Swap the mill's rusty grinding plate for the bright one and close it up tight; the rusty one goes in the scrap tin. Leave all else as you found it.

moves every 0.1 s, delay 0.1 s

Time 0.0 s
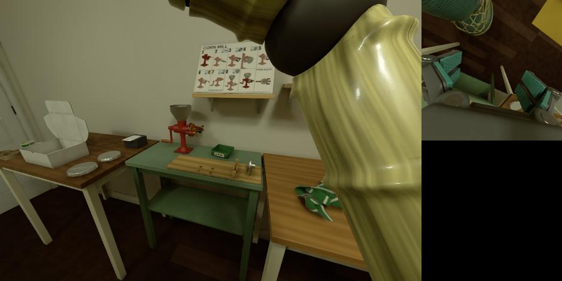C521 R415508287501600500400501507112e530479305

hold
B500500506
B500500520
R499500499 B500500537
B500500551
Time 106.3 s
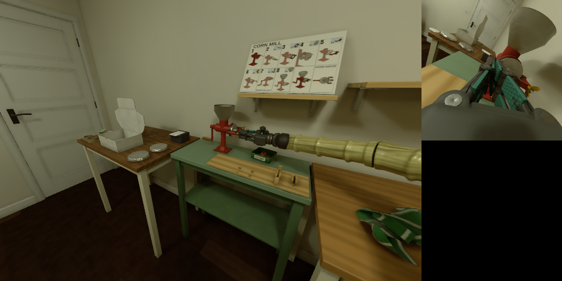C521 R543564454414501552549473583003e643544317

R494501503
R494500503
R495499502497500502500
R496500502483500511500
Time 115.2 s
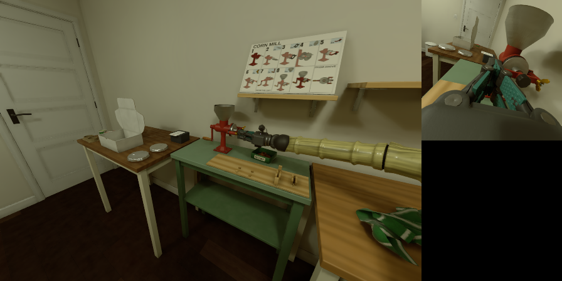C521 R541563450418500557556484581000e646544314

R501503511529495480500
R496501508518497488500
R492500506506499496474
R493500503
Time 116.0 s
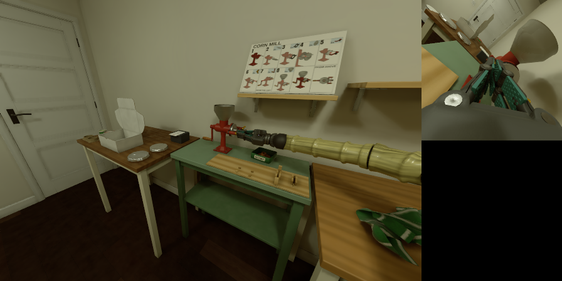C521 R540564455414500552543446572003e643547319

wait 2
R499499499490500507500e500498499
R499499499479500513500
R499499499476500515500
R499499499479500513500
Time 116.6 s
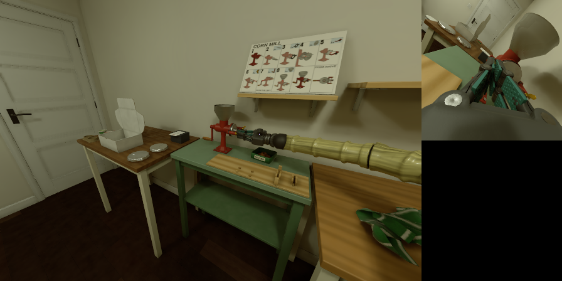C521 R540564455415500552549467581003e642544318

R499499499486499509500
R499499499492499505500
R499499499495500503500
R499499499496500503500
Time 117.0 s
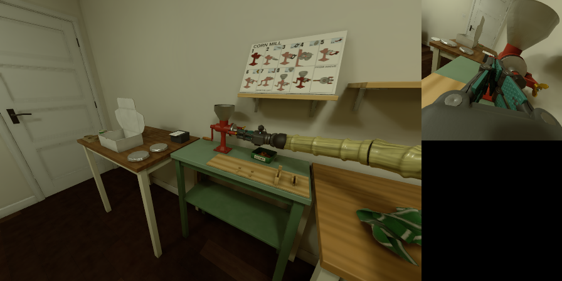C521 R540564455414500552551488585003e641542319

R499499499496500503500
R499499499496500503500
R499499499495500503500
R499499499495499503500
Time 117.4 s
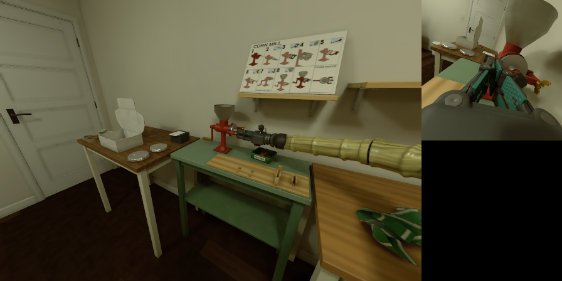C521 R540564455415500552552495585003e641541319

R499499499496499503500
R499499499496500503500
R499499499494500504500
R499499499494500504500
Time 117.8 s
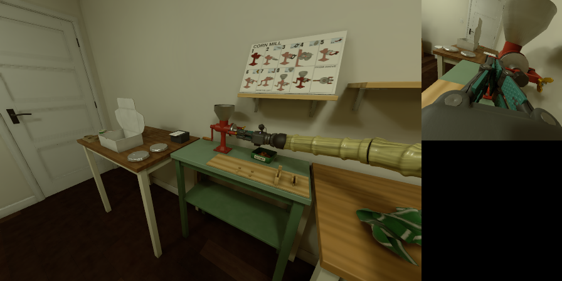C521 R540564455415500552552502585003e640540319

R499499499493500504500
R499499499492500505500
R499499499491500506500
R499499499491499506500
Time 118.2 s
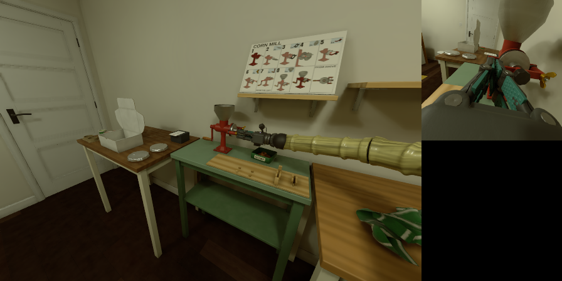C521 R541564455415500552552513585003e639539318

hold
hold
R499499499498500501500
hold
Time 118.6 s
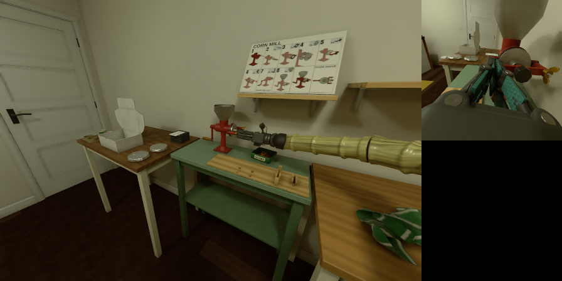C521 R541564455414500552551520584003e639538319

hold
R499499499499500501516
hold
hold
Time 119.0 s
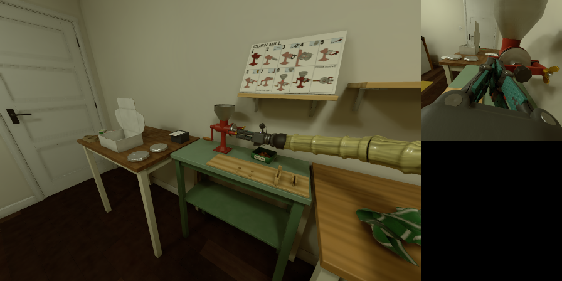C521 R540564455414500552551520584011e639538319

R500500499
hold
R501500499
R502500499
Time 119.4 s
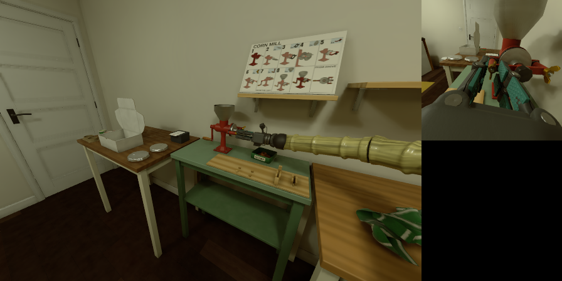C521 R541564455414500552551521584022e639538318

R506500496500500499500
R510499492501501499540
R517496483503503498540
R523495474506506496540
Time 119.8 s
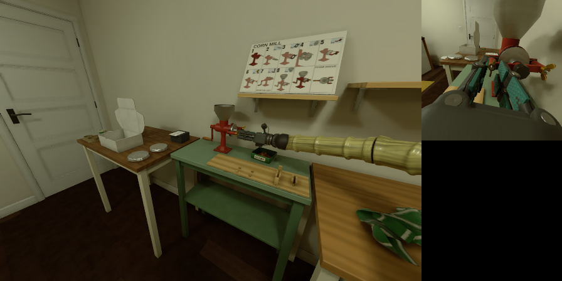C521 R544564452415500553552520583030e644538313

R525492465508508494530e538510459
R522491462509509492500e538514457
R515492469507508494500e529514465
R508495479505505496500e518512478
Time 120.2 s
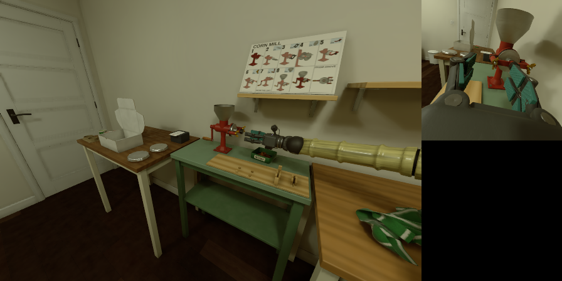C521 R554561438423501563563505577070e659544297

R503498490
R500499497501500499500
hold
hold
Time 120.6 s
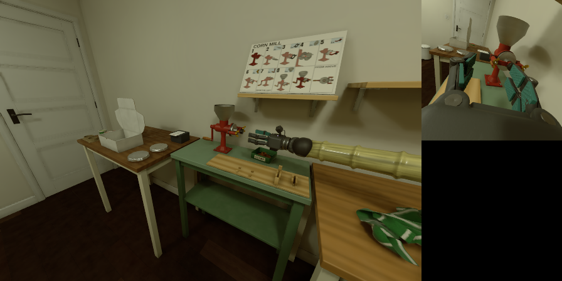C521 R556560434425501566566500575070e662545294

hold
hold
hold
hold
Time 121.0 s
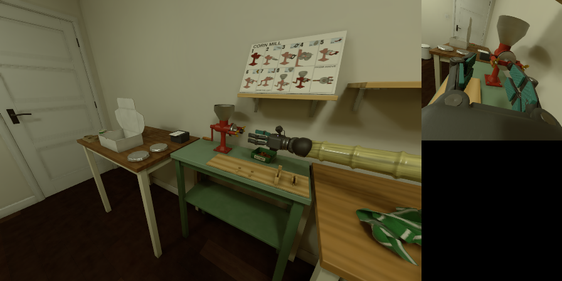C521 R556560434425501566566501575070e662545294

hold
hold
hold
hold
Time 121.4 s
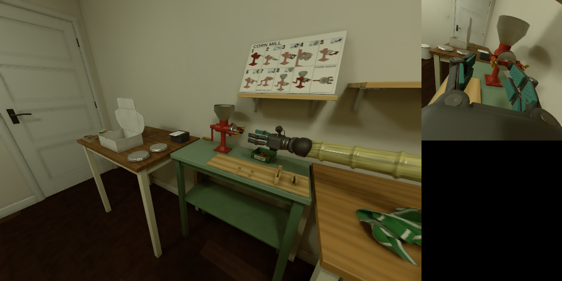C521 R556560434425501566566501575070e662545294

done
